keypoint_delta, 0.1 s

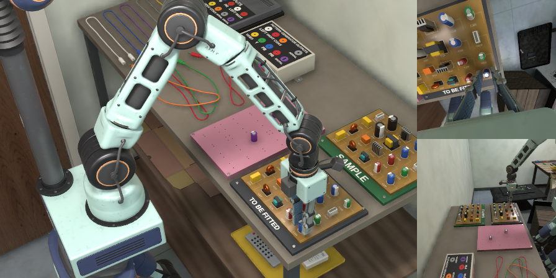R 126 1278 1064, 0 100 0, 52 0 -85, 25. Camera 1312, -5 68 73, 100 7 0

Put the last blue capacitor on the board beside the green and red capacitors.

R500483500500500500500500500
